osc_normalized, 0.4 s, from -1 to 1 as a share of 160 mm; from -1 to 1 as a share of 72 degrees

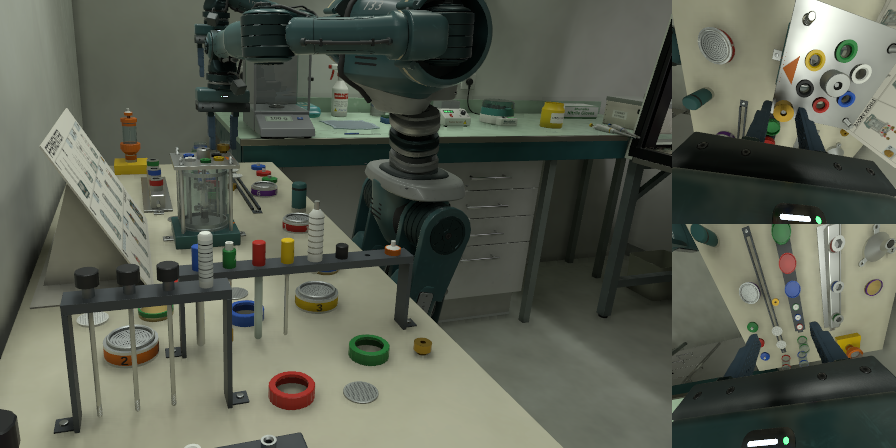R 362 -418 330, 0 0 -100, 100 -1 0, 69. L 392 -109 200, 1 0 -100, 100 3 1, 34. Base. Camera 568 1168 449, -32 -89 -32, -95 32 5

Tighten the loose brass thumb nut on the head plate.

[0.000, 0.000, 0.000, 0.000, 0.000, 0.000, -0.26, 0.000, 0.000, 0.000, -0.002, 0.000, 0.620, 0.38, 0.000, 0.000, 0.000]
